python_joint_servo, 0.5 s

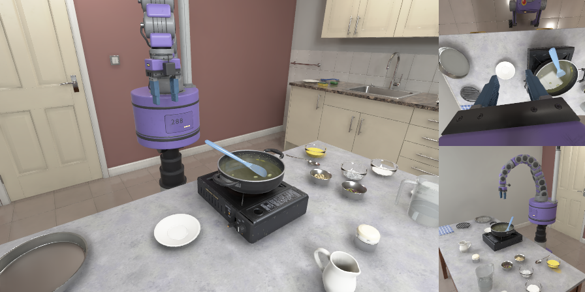R joints 21 8 1 25 -3 19 -29, 463 -174 411, 0 0 -100, -15 99 0, 56. Torso joints 229. Base. Camera 1213 -454 583, -77 50 -40, 54 84 0
arm.servo_j([0.359, 0.135, 0.026, 0.435, -0.060, 0.333, -0.501])
arm.gripper.move(0.056)
torso.move(0.229)
base.move(0.000, 0.000, 0.000)

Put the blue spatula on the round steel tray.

arm.servo_j([0.153, 0.142, 0.022, 0.501, -0.058, 0.237, -0.579])
arm.gripper.move(0.055)
